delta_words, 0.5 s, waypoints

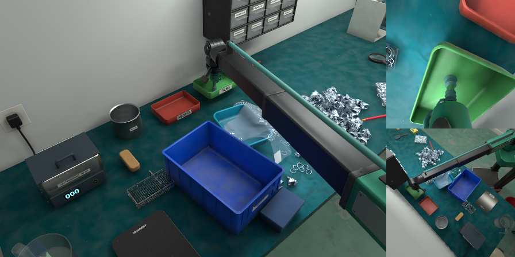R 64 765 1070, 0 100 0, -97 0 25, 0. Camera 798, -2 68 73, 100 4 0

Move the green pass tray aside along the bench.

R right 68 up 31 near 28
